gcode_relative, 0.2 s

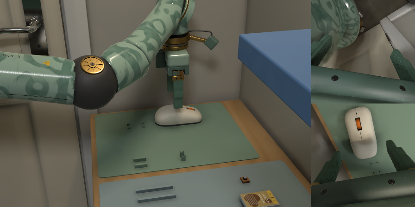R 520 -596 853, 0 0 -100, -91 -41 0, 82. L 18 252 527, 7 0 -100, 32 95 2, 110. Camera -280 -809 1256, 84 28 -46, 30 -95 -2

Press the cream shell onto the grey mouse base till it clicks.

T1 G91 G1 X-0.7 Y-0.6 Z35.7
